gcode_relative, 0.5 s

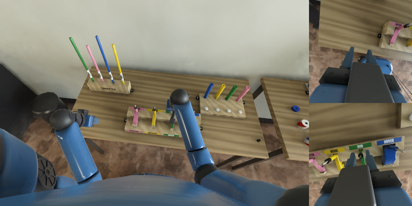R 518 -56 123, 26 0 -97, 0 -100 0, 32. L 378 349 189, 41 0 -91, 0 -100 0, 40. Base. Camera 98 8 872, 52 6 -85, 11 -99 0

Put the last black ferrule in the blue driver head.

T1 G91 G1 X-17.8 Y-29.4 Z54.0 A-0.1 B-3.2 C0.5 S32.4
